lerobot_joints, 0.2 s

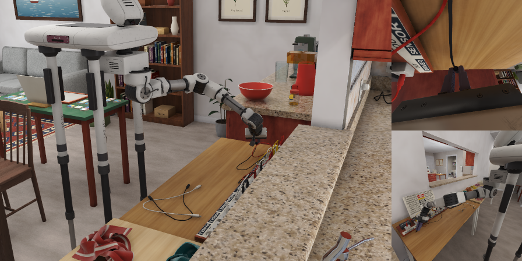R joints -68 91 119 78 -59 -81 50, 691 456 773, -15 63 -76, -95 -31 -7, 11. Torso joints 639. Base. Camera 1321 -1523 1564, -43 84 -33, 89 45 -1
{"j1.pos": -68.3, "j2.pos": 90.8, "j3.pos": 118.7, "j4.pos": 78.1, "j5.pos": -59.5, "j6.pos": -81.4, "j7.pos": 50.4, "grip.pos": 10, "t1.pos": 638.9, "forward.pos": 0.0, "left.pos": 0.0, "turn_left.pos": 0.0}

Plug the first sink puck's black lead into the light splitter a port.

{"j1.pos": -71.5, "j2.pos": 92.6, "j3.pos": 110.3, "j4.pos": 85.6, "j5.pos": -65.4, "j6.pos": -84.6, "j7.pos": 41.5, "grip.pos": 0, "t1.pos": 638.7, "forward.pos": -0.1, "left.pos": 0.0, "turn_left.pos": 0.0}
